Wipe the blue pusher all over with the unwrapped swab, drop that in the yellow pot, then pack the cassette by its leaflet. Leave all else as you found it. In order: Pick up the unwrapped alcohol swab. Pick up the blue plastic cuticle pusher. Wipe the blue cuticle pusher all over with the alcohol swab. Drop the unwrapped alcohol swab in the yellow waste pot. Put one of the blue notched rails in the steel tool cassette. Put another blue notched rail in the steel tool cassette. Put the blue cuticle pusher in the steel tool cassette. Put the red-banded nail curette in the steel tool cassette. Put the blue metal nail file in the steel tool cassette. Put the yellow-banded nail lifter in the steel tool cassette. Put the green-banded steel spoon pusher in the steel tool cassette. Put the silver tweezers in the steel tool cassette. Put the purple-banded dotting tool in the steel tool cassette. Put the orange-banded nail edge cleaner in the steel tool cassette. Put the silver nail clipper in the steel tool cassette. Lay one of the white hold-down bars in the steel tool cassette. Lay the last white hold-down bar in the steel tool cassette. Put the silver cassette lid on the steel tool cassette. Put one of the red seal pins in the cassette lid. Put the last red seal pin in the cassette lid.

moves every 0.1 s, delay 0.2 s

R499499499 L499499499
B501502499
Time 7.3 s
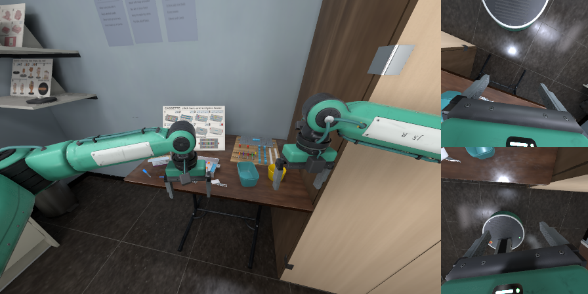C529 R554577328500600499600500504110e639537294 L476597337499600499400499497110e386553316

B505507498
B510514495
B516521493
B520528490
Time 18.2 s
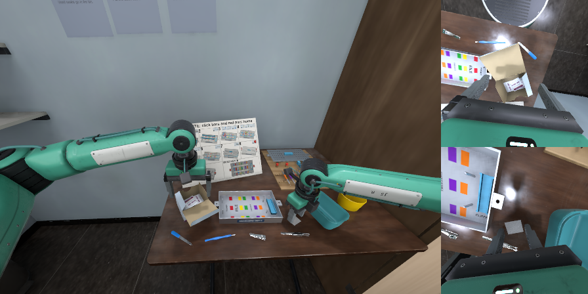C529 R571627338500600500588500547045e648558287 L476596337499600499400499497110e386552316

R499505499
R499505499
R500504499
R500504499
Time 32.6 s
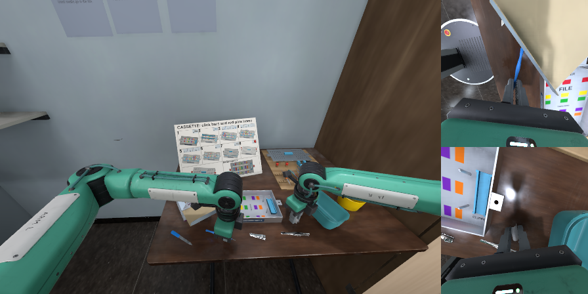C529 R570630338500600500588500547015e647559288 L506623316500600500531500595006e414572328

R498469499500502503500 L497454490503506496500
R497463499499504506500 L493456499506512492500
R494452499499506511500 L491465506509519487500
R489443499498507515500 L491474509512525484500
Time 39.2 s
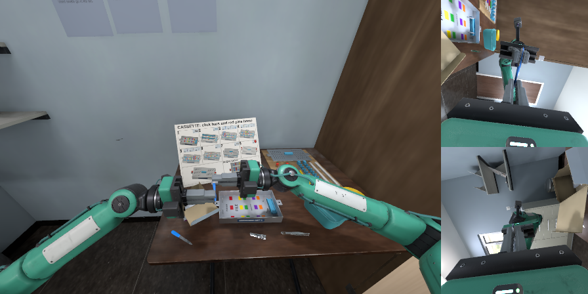C529 R494575334400499496499600501005e632594300 L498575318600500503500400500006e368617279

R500499491500500499508
R500499489
R500499488500499500500
R500499488
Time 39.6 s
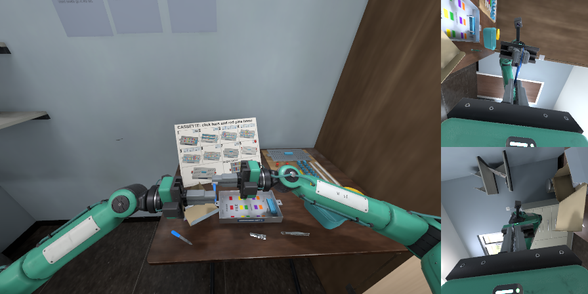C529 R494575333400500497500600501005e633594299 L498575318600500502500400500006e369617279

R500499489
R500499490500499499508 L500500501500499501500
R500499493500499495500 L500500500500499506500
R499500496500500489500 L500500500499500512500
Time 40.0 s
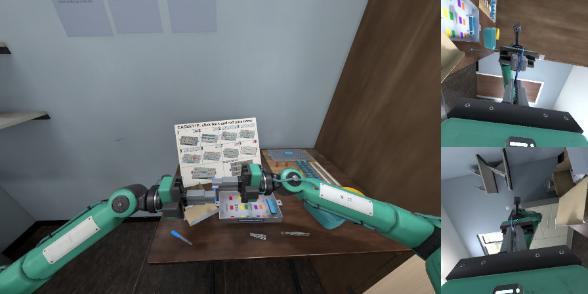C529 R494575330400500497500600501006e634593298 L498575318600500502500400500006e369617279

R499500498500500483500 L500499500499500517500e492463523
R500500499501500480500 L500500500499500520500
R501500499501500477508 L499500500499499523500
R501500499501500476500 L499500499499499524500
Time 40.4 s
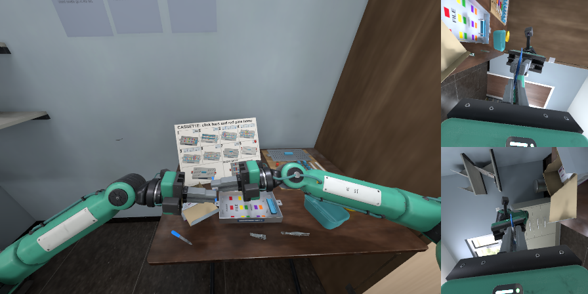C529 R494576328402518496518598501007e636580301 L498575318598518502518402501006e366608285

R501500499501501477500e487449512 L499499499499499523500
R502500500501501478500 L500499500499500522500
R501500499501500481500 L501499499499500519508
R501500499500500485500 L501500499499500515500
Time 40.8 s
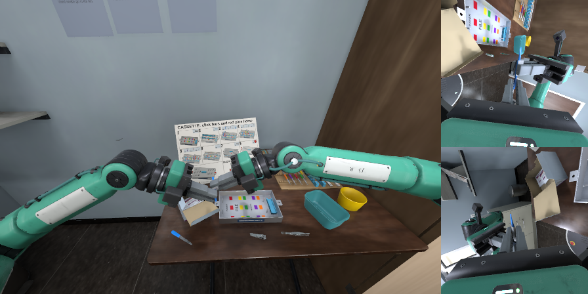C529 R494576328411546497546589503008e633557306 L498576318589546503546411502007e368591297

R500500499500500492500 L500500499500500509497
R500499499500500497500 L500499499500500503497
hold
hold
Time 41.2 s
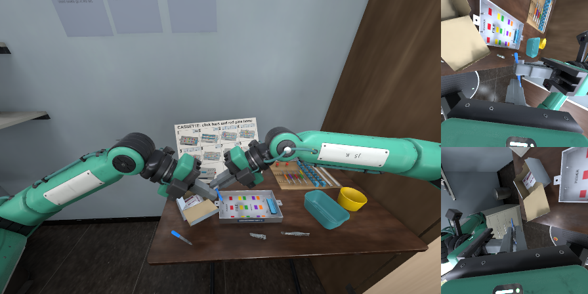C529 R495577328423564498564577503007e628546309 L498576318576564502564424503000e373581305

R500499499500500500500
L500499499
R500500499500500500508
hold
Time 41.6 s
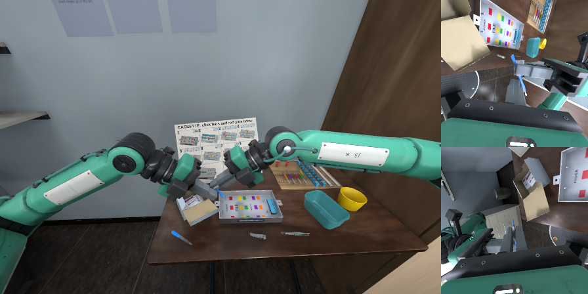C529 R495577328424564497564576503007e628545310 L498576318577564502564423503000e373581305

L498498499
R500499499 L495494498
L494491498498498500500
L496492498495494500500
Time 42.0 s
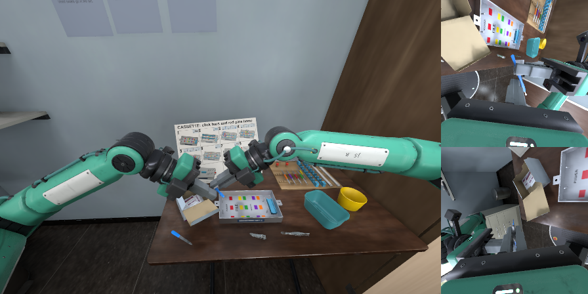C529 R495577328424564497564576503006e628546310 L497575318577564502564423503000e372581305

L500494498492491500528
L503495498491489499500
L504494498490487499500
L504494498489487499500
